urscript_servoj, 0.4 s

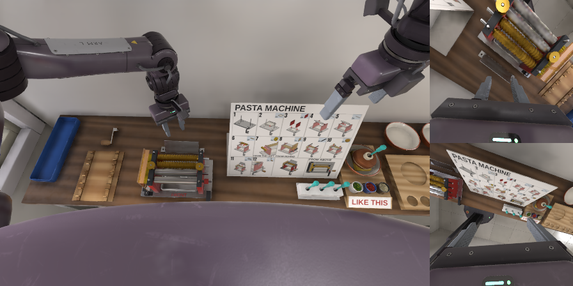R joints 156 58 -138 127 -82 31 127, 377 -278 437, 0 0 -100, 34 -94 0, 110. L joints 88 25 -114 82 -70 8 -1, 480 136 165, -15 0 -99, -53 85 8, 42. Torso joints 933. Base. Head 0 63. Camera 120 -1 773, 45 0 -89, 0 -100 0
servoj([2.7222, 1.0124, -2.4030, 2.2088, -1.4381, 0.5447, 2.2120]) # right
rq_move(0) # right
servoj([1.5359, 0.4410, -1.9811, 1.4336, -1.2252, 0.1453, -0.0124]) # left
rq_move(157) # left
set_torso([0.933])
set_base([0.000, 0.000, 0.0000])
set_head([-0.0010, 1.0986])

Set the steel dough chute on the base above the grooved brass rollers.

servoj([2.7228, 1.0125, -2.4028, 2.2086, -1.4388, 0.5455, 2.2117]) # right
servoj([1.4746, 0.3959, -1.9432, 1.3280, -1.2567, 0.1382, 0.2188]) # left
